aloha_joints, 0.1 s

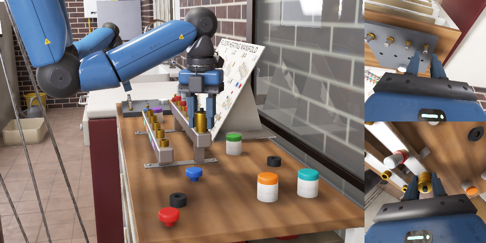R joints -5 6 107 0 -114 125, 462 -183 1012, 0 0 -100, 87 -50 0, 33. L joints 60 6 100 13 -99 -57, 334 555 980, 26 0 -97, 0 100 0, 30. Torso joints 834. Base. Camera 245 -1114 1261, 17 95 -25, 98 -19 -2
[1.050, 0.111, 1.744, 0.231, -1.721, -0.998, 0.32, -0.086, 0.112, 1.873, -0.002, -1.985, 2.180, 0.35, 0.834, 0.000, 0.000, 0.000]

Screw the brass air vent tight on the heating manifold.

[1.049, 0.109, 1.744, 0.231, -1.717, -0.999, 0.32, -0.084, 0.112, 1.875, -0.002, -1.988, 2.196, 0.51, 0.834, 0.000, 0.000, 0.000]
